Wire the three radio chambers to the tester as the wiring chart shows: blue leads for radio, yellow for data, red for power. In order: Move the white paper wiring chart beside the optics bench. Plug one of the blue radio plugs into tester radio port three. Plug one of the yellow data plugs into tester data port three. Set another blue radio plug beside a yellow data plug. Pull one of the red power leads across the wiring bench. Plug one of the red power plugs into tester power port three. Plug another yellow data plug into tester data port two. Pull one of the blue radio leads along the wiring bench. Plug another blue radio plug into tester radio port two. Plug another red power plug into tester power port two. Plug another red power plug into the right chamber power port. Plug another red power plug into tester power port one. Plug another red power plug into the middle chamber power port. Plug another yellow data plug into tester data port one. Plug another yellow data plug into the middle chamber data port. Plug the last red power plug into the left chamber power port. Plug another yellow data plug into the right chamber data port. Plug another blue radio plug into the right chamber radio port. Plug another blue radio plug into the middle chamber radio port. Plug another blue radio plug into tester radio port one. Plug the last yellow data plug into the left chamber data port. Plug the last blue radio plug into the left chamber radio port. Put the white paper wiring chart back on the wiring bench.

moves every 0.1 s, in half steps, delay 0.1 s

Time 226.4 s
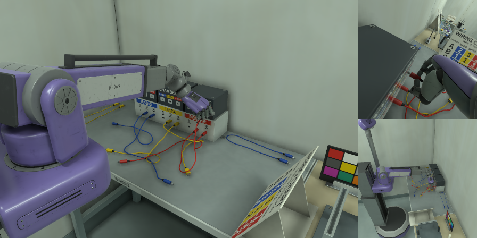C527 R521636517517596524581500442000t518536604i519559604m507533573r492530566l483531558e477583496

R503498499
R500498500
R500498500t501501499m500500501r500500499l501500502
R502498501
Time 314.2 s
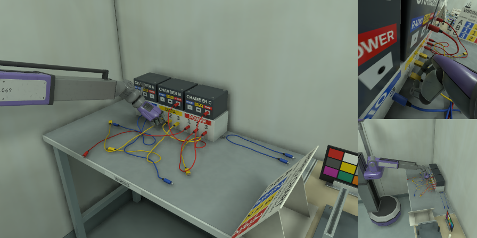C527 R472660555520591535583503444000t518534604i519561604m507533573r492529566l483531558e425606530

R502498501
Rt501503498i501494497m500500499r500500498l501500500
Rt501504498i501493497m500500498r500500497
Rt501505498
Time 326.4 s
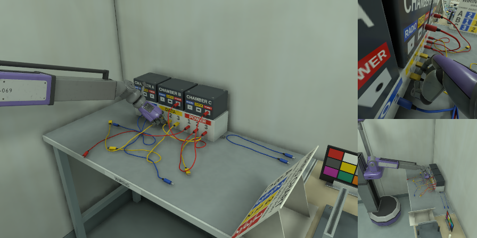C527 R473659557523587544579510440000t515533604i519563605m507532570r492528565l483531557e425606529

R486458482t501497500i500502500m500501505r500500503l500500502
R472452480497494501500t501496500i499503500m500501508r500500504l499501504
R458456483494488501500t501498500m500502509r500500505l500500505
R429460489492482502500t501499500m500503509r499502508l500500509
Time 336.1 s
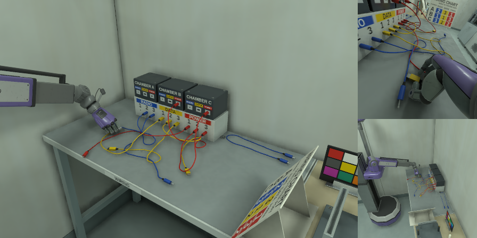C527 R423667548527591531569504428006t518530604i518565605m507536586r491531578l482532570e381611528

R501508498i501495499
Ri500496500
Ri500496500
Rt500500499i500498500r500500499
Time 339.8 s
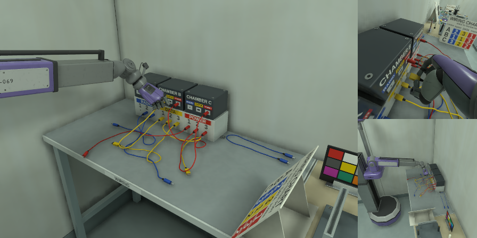C527 R478634545522590539578507438000t518534604i520560604m507532570r492529564l483531557e429583520

Rt500502498i500496498
Rm500500501r499500499l500500501
R499498497m500500502l500500502
Rr500501500
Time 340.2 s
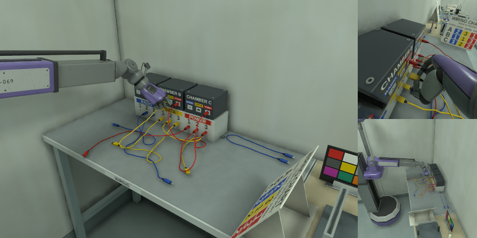C527 R479634545522589539579508439000t518534604i519561604m507532571r492529564l482531557e429584520

hold
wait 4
R505496503494498501500
R511496509491498504500
R511496512491498504500
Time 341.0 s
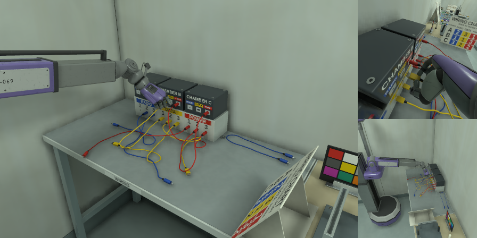C527 R480634546521591537579507439000t518534604i519561604m507532572r492530565l483531558e431583522

R509498508
R506498506
R504498505
R503496502
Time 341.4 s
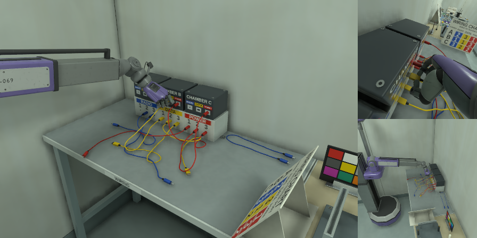C527 R481634548520592535579506439000t518534604i519561604m507532572r492530565l483531558e433583525

R503496502
hold
Rt500502499m500500501l501500501
Rt500503499i501494497m500501500
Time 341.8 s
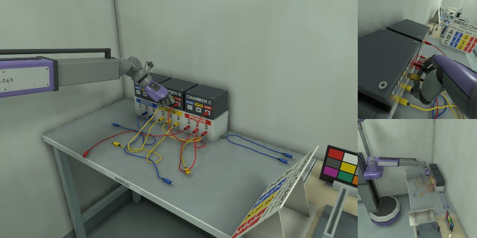C527 R482634548520592535579506439000t517534604i519561604m507532572r492530565l483531558e433583525

Rt500504498i501493496m500500499r499500498l501500500
Rt501505497i502492496
Rt501506497m500500499
Rt501507496i502491495m500500499l501500500
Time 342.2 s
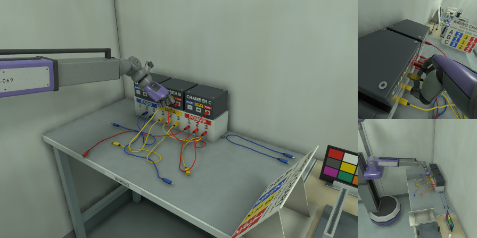C527 R482634548520592535579506439000t517535604i520560604m507533571r492529564l483531557e433583525

Ri501491495
hold
Rt502511494i502487492r500500499
R499496502502500501500t502514492i503485490
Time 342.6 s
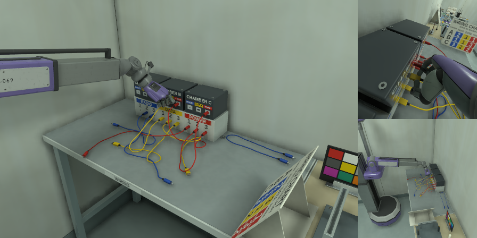C527 R482634548520592535579506439000t517535604i519560603m507533570r492529564l483531557e433583525

R502496504t502515492i503484490
R505496508504500500500t502516491
R506498509504500500500
R507500511506500501500
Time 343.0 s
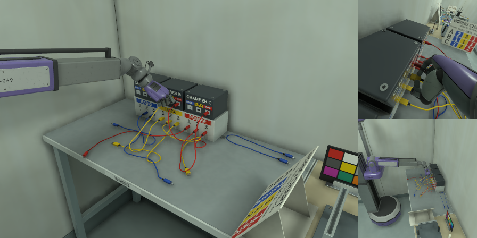C527 R482634549520591537579508439000t516535604i520559603m507533570r492529564l483531557e434583525

R509502515
R510502518
R510502518502498501500
R509504515
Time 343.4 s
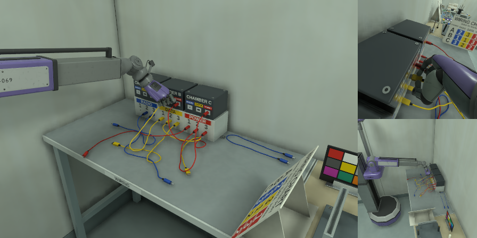C527 R482633550519590539578510439000t513536603i520560603m507533570r492529564l483531557e435582526

hold
hold
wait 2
R503504507t506513493i501486492
R497504501t506512493i501488493
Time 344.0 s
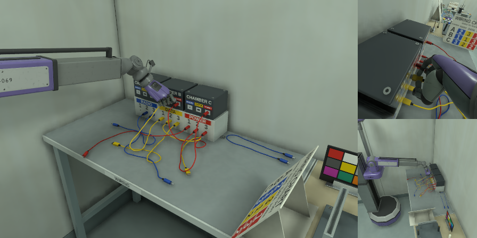C527 R483633550519590539578510439000t513536603i520560603m507533570r492529564l483531557e435582525

R497504501t505511494i500489494
Rt504510494
R501502503t503509495
Ri502489495
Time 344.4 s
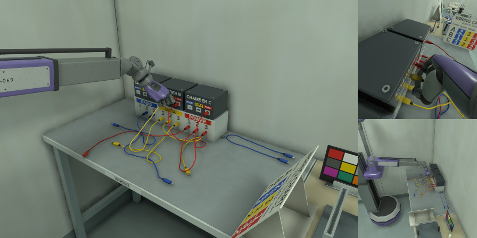C527 R482634550519590539579510439000t515535604i519560604m507533570r492529564l483531557e434582525

hold
Rt503509495
hold
Rt502508495i502490495
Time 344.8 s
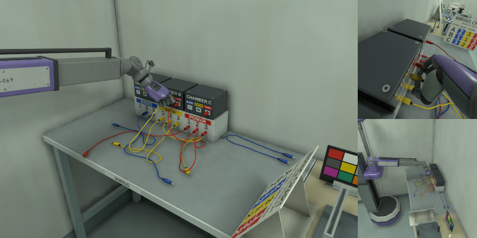C527 R482634550519590539579510439000t515535604i519560604m507533570r492529564l483531557e434582525

R502500501t502510494i502488493
R503500499502500504500t503514491i503484490
R503498499506500509500t503515491
R503498499508500510500
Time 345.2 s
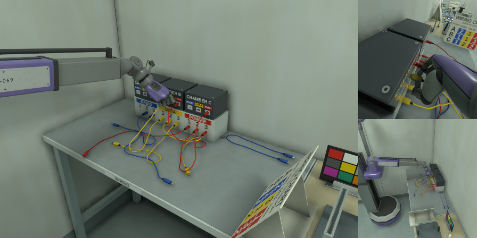C527 R482634550517590541579513439000t514535604i520560604m507533570r492529564l483531557e435582524

R503498502508500510500
R502500504501500503500
R501500506494498494500
R500500507490498486500
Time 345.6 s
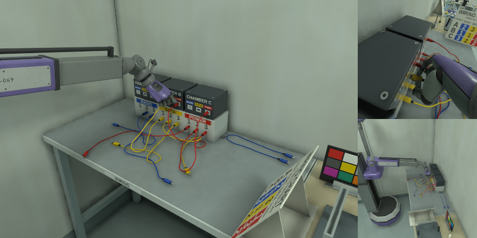C527 R483633550515590542578515439000t513536604i520560604m507533570r492529564l483531557e436581524

R500500507489500484500
R502502508
R504502509
R505502510503498507500
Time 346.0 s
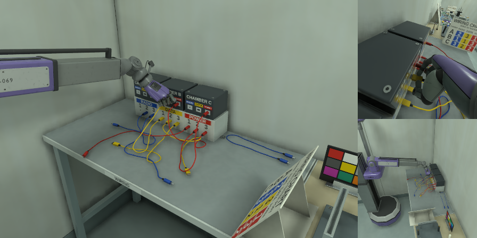C527 R483634550522590537579507439000t513536603i520560604m507533570r492529564l483531557e434583526

R507502511507498511500
R508502514506498509500
R508502517
Rt507514492i502484490
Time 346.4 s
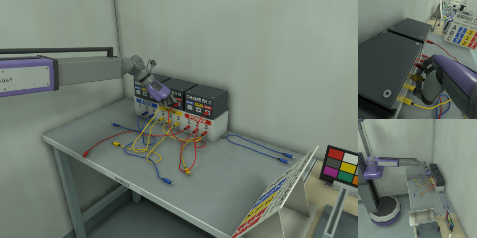C527 R483633551517590541578513439000t512536603i520560604m507533570r492529564l483531557e436582525

R506504513498498499500
hold
hold
R504504512498498499500
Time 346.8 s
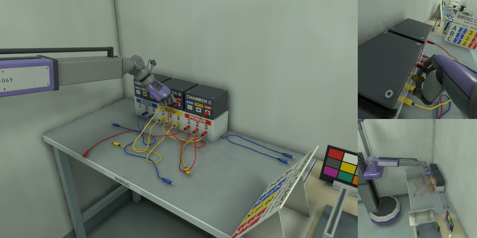C527 R483633551517590540578512439000t512536603i519560604m507533570r492529564l483531557e436582525

hold
hold
R503500507499500497500t505511494i502488493
R500498500500498496500t502504498i501496498l501500500
R501498498t500499500i500501500r500499500l500499500
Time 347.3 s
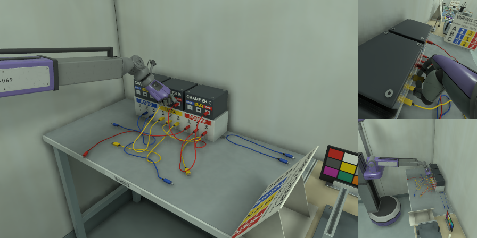C527 R483633551519590540579511439000t513536604i518561604m507533570r492529564l483531557e435582525

R501502498r500500501l500500501
R498510496498500499500t500499500r500501500l500501500
R493518493t500499500i500500499r500501500l500501500
R490514489t500496500i500502500
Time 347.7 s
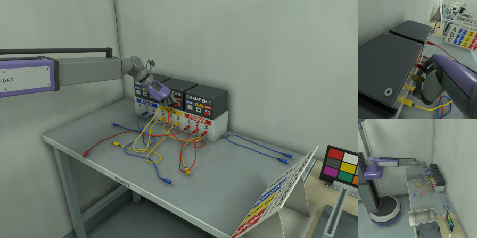C527 R483634550520589540579510440000t512535604i518563604m507533570r492529565l482531557e434584524

R491506487t501493500i499505501m500500504r500500503l500499504
R493498489t503494500i499505501m500500507r499501505l501499506
Rt504498500m499502511r499501509l500501506
Rt504502500i500498500m499504513r499502510l500502511
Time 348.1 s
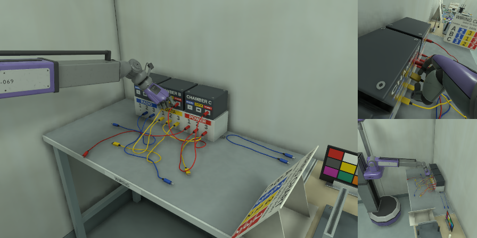C527 R482636549520589540579509440007t514528604i518568605m507532575r492530569l482530561e433585523

Rt503505500i501496500
Ri500496500
Ri501495499r500500501
Ri501495499
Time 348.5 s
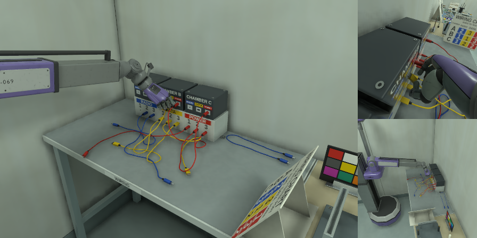C527 R482636549520590540579510440003t518532604i518564605m506536586r491532578l482532570e433584523

Rt500501500i501495499
Rt499502500i500495499
Rt499503500i500496499
Rt500504500i501496499
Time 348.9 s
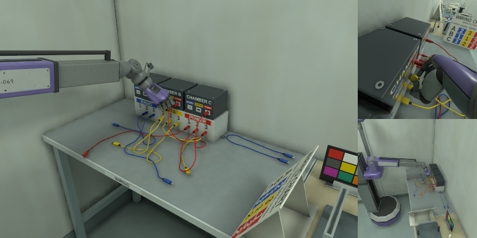C527 R482636549520590540579510440000t517534604i519558604m506536587r491532579l482532571e433584523

Rt500504500i500496499
Rt500504500i500497499
Rt500503500
Rt500503500i500499500
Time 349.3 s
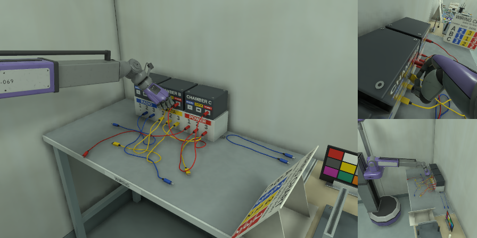C527 R482636549520590540579510440000t517540604i520554603m506536587r491532579l482532571e433584523

Rt500503500i500499500
Rt500503500
R501496498
Rt500501499
R500496500t501502497i501496497m500500499r500499498l500500499
Rt502507494i502491494m500498496r500499496l501499497
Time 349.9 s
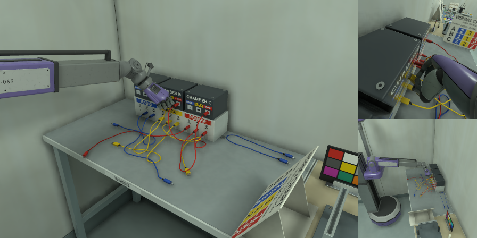C527 R482636549520590540579510440000t517542604i520553603m506536586r491532579l482532570e433584523

Rt502513490i503487490m500498496r500499496l502499496
Rt502514490i503487491m500498496r500499496l502499496
Ri503488491m500498496r500499496l502500496
R499494497t502512492i502490492m500499497l501500498
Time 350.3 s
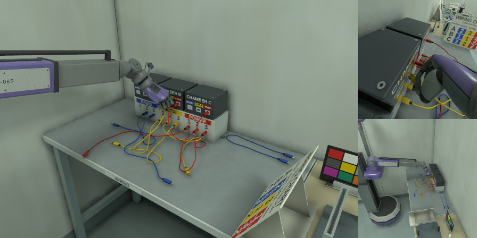C527 R482636549520590540579510440000t517542603i520551602m506534581r492530574l483531565e433584523

R501490498t501502498i500500498m500501501r500500501l500501502
R497490501t500490501i498513503m500501503r500501503l499501504
R490494505t499487500i497517504m500501503l499501505
R485496505t500489502m500501503r500501503l499501504
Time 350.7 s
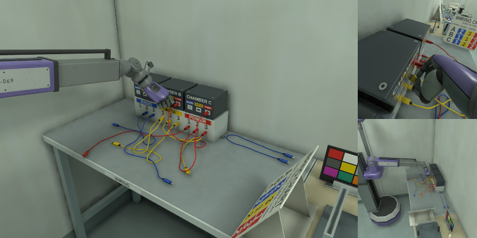C527 R481634550520590540579510440000t517535603i518562604m506534583r492531576l482532567e432583524

R491496504t501492502m500501503
R497502498t501496500m500501503l500501502
R499510497t500498500m500501502
R499514497
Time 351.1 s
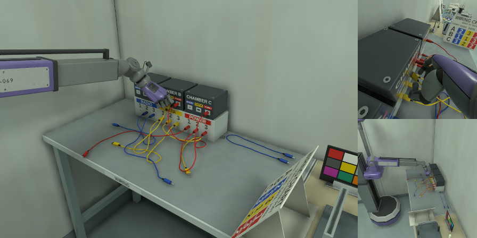C527 R480635550520590540579510440010t518527604i517568605m506536586r492532578l482532570e431584524

R501512498
R501506498
hold
hold
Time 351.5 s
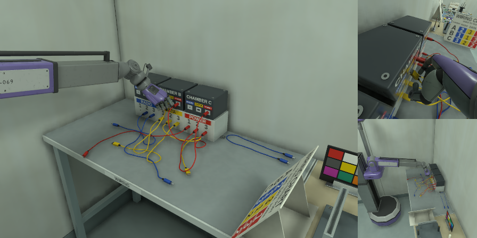C527 R480637551520589540579510440010t517527604i517568605m506536586r492532578l482533570e431586525

R499498497t500504500i500496500
Rt500505499i501495499
Rt500504500i501495499
Ri501495499
Rt500501500i500495499
